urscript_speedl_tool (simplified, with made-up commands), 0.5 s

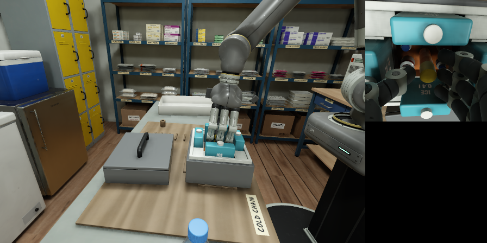R 129 288 564, -11 99 -10, -11 -11 -99, 31, tips 0 -28 176, 30 25 178, 0 27 178, -30 25 177. Base. Camera 418, 1 39 92, 100 -2 0

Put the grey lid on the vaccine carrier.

speedl(in_tool([-0.034, 0.013, -0.086, 0.03, -0.01, 0.14]), a=5)
rq_move(206)
set_thumb([0.000, 0.003, 0.000])
set_index([0.000, 0.000, 0.000])
set_middle([0.000, -0.002, 0.000])
set_ring([0.000, 0.000, 0.000])
set_base([0.000, 0.000, 0.000])
